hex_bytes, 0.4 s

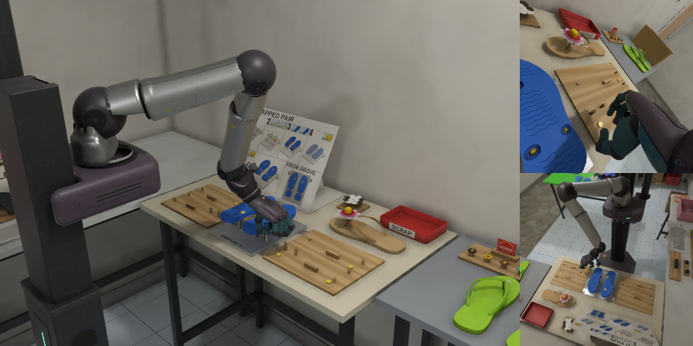R 18 751 1328, 0 100 0, 95 0 -31, 14, tips 17 26 106, 18 68 107, 6 44 74, -10 40 66, -22 39 59. Base. Camera 800, -1 38 92, 100 3 0

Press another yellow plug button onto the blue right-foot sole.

7B9867917808801838D91800800800800800800800800800800800800800800800800800800
